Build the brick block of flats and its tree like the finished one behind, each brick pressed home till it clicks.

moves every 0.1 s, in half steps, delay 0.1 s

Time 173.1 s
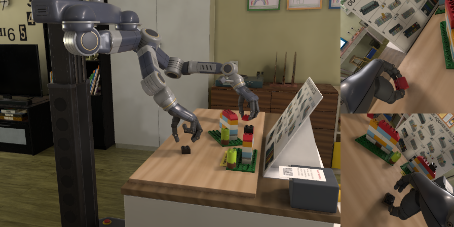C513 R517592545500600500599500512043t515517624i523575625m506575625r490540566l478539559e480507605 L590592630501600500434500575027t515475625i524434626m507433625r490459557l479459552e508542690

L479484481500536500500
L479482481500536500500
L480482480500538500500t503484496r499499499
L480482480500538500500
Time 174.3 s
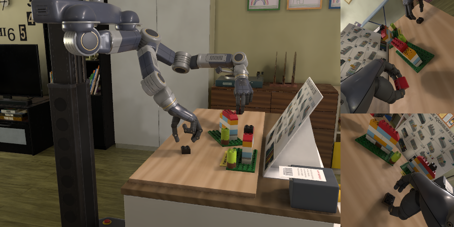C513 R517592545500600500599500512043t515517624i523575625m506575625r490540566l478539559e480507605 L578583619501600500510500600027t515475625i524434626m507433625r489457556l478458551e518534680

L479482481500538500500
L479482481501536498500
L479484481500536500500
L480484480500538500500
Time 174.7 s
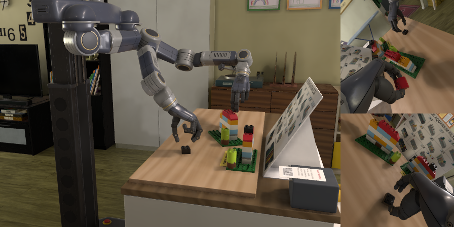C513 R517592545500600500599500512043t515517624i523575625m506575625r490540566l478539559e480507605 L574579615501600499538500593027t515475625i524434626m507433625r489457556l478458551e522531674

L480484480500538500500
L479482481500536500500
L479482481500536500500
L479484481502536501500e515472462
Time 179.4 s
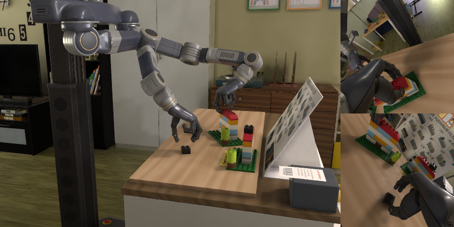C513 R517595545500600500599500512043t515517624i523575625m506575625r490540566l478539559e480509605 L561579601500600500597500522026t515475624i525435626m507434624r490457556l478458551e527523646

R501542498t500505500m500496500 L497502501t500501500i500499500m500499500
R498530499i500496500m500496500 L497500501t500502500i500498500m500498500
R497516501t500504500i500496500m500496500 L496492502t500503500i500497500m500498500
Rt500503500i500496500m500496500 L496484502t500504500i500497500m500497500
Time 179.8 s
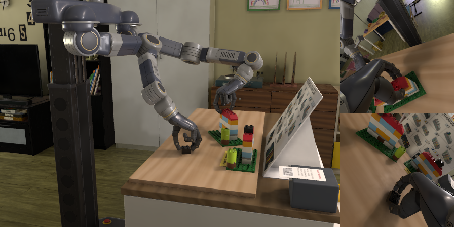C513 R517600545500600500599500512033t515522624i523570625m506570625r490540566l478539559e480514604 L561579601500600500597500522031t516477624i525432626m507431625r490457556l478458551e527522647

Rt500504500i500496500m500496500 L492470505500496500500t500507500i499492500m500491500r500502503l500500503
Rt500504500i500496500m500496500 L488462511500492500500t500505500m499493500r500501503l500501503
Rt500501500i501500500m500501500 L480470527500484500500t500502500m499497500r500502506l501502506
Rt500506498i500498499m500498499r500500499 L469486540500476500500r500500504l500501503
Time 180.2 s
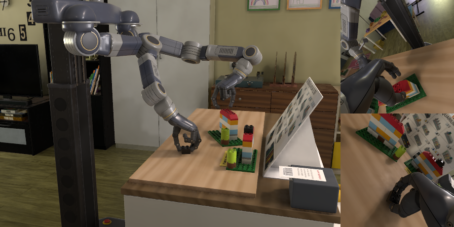C513 R517600545500600500599500512029t515523625i524568626m506568625r490540566l478539559e480514604 L559573604500600500596500529044t515483624i524424626m506424625r490459560l478460555e528522655

R499492502t500512497i499495498m500496498r500500497l501501498e505490496 L462502551500468500500m500500501r500500504l500500503
R502484504t501514497i499493498m500494498 L458510556500464500500i500501500r500500502l500500502
R513472513r500500497l501501497 L457514558500464500500r500500502e457544591
R529462526500498500500m499493498r500500497 L457516558500464500500e452538585
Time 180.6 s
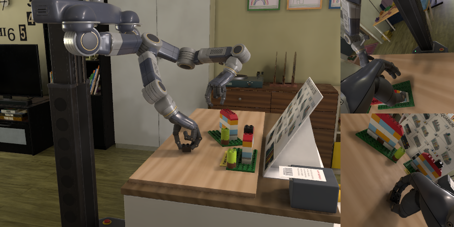C513 R519597546500600500599500512027t515526624i524567625m507568625r490540563l479540557e480510605 L551574616501600500585500552044t515483624i524424626m506424626r490459564l478460558e520532677

R545456541r500500497l500500498 L457518558500464500500r500501501l501500501
R557454552500496500500r500500497l500500498 L458518556501466503500r500501501
R563452558e481444514 L459516552501468503500
R564452556500498500500r500501497l500501498e486442507 L462514547500470500500r500500501l500501501
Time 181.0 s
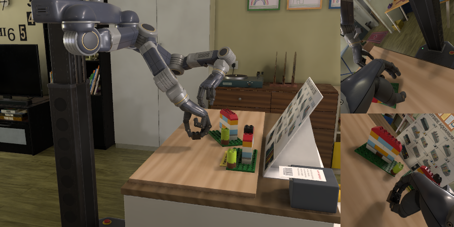C513 R533586559500600500599500514027t515525624i524567625m506567625r490540559l479540554e476499609 L541579630500600499566500575044t515483624i524425626m506424626r490460565l479460559e506541693

R564452556500496500500e480468513 L473510535500476500500
R564454556l500501498e476494518 L481506521500486500500
R564454556501498498500e478510519 L490502508502494501500
R564454556501496498500r499501499l500501498e488510511
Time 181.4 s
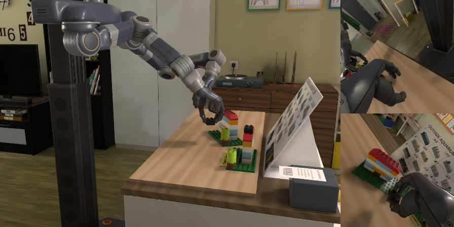C513 R546577570500600500599500516027t515525624i524567625m506567625r490541557l478541552e471495612 L538580634500600500559500581044t515483624i524425626m506424626r490460566l478461560e498545698

R563456558e492522509
R563456558500498500500
R554462552501496498500i499493499m500494498r500502499
R547470542
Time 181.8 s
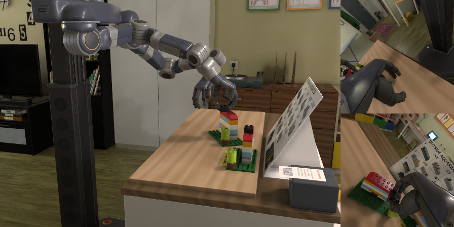C513 R559568582500600500598500519027t515525624i524567625m506567625r490542556l478542551e471497613 L538580634500600500559500581044t515483624i524425626m506424626r490460566l478461560e499545698

R530482527
R516492513
R504498505
hold
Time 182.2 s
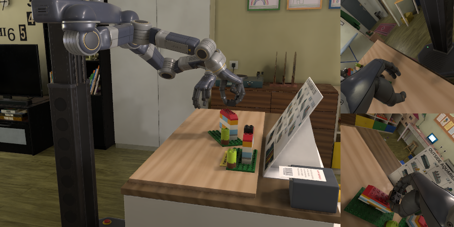C513 R564566586500600500598500519027t515525624i524567625m506567625r490543556l478542550e472498612 L538580634500600500559500581044t515483624i524425626m506424626r490460566l478461560e499545698

hold
R497514498502500501500
R495528497504500501500
R496530495e509510494
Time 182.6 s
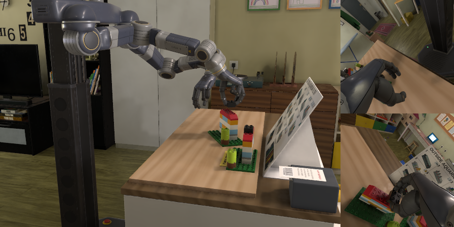C513 R564569587500600502598500520027t515525624i524567625m506567625r490543556l478542550e473499611 L538580634500600500559500581044t515483624i524425626m506424626r490460566l478461560e499545698

R498522496e505506496
R498516499
R497512498
R497506498
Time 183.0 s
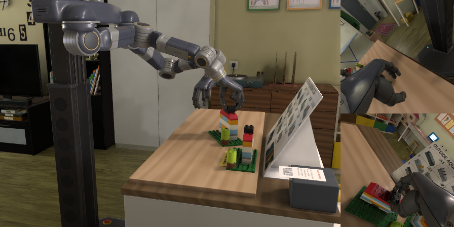C513 R564573586500600502598499519027t515525624i524567625m506567625r490543556l478542550e473500611 L538580634500600500559500581044t515483624i524425626m506424626r490460566l478461560e499545698

hold
hold
R497508498t503524492i498488496m500490496r500499501l501500501
R497512498t505537485i497481493m499483493
R496516499t505540482i497480492m499482492l500500501
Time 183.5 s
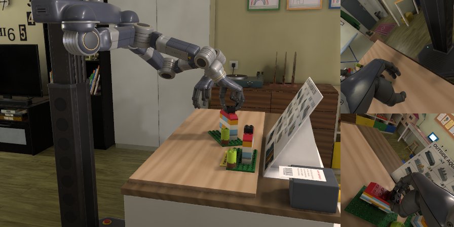C513 R564573586500600502598499519025t515526624i523566625m506567624r490542557l479542551e473501611 L538580634500600500559500581044t515483624i524425626m506424626r490460566l478461560e499545698

R498518499t505540481i498479492m499481492r500501499
R498518499
R497520498i498479493l500500499
hold
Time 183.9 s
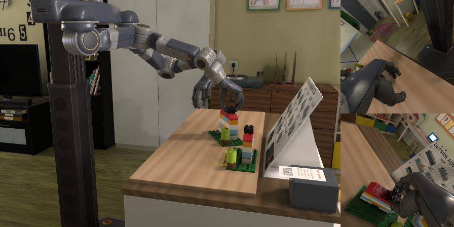C513 R564574586501600502598499519025t515526623i523566625m506566624r490543556l478542551e474502611 L537580634500600500559500581044t515483624i524425626m506424626r490460566l478461560e499545698

hold
hold
Re497530501
Re496546502
R497516498t502526491i499488496m500488496e493544503
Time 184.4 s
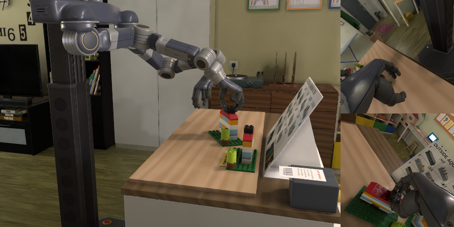C513 R564574586501600502598499519025t515526623i523566625m506566624r490543556l478542551e473506611 L537580634500600500559500581044t515483624i524425626m506424626r490460566l478461560e499544698

R497508498t500505499i500498499m500498499e497532501
R497504498t500499500i500501500m500501500e497520501
R496502499t500498500i500502500m500502500e500506500
R496498499t500498499i500504500m500503500
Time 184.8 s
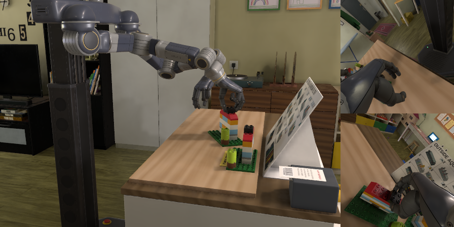C513 R564574586500600502598500519029t515523624i523567625m506567624r490543556l478542551e472509612 L538580634500600500559500581044t515483624i524425626m506424626r490460566l478461560e499545698

R496488499t500494500i500506501m500506501r500499501l500499501
R492472497t500486501i500514501m500515501r500499502
R484458495i500513500r500498506l501498505
R468448486r500499504l501499504
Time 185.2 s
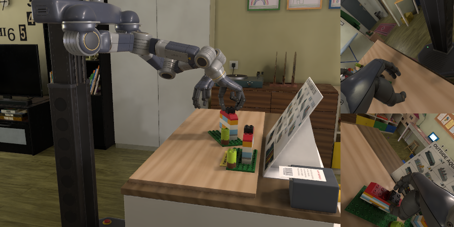C513 R564570586500600502598500519050t515513624i523579626m506579625r490542557l478541552e471507613 L538580634500600500559500581044t515483624i524425626m506424626r490460566l478461560e499545698

R444444476r500499507l501499506
R426444471r500499505e462484525
R415446469r500499503l501499503e461492523
R423454471r500500501
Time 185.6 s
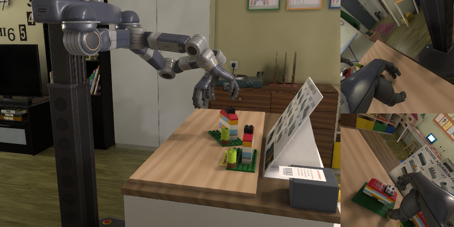C513 R549557580501600502598499519060t515509624i523584625m506584625r490540565l479539559e463503618 L538580634500600500559500581044t515483624i524425626m506424626r490460566l478461560e499545698

R445468478t500501500r500500501l500500501
R468482486e493502503
R485494493e500512500
R495498497
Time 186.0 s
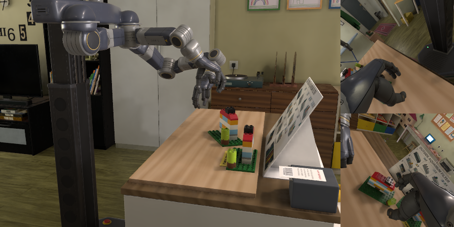C513 R541552577500600502598499519060t515509624i523584625m506584625r490540566l479539560e460503620 L538580634500600500559500581044t515483624i524425626m506424626r490460566l478461560e499545698

hold
hold
hold
hold
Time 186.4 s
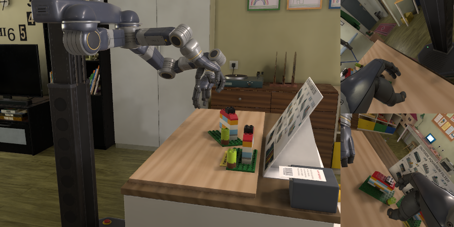C513 R541552577500600502598500519060t515509624i523584625m506584625r490540566l479539560e460503620 L538580634500600500559500581044t515483624i524425626m506424626r490460566l478461560e499545698

hold
hold
hold
hold
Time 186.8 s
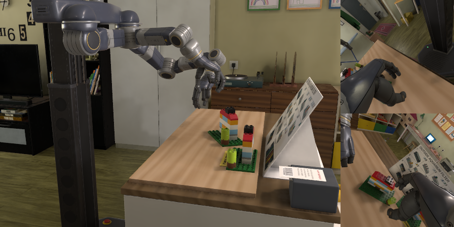C513 R541552577500600502598500519060t515509624i523584625m506584625r490540566l479539560e460503620 L538580634500600500559500581044t515483624i524425626m506424626r490460566l478461560e499545698

done
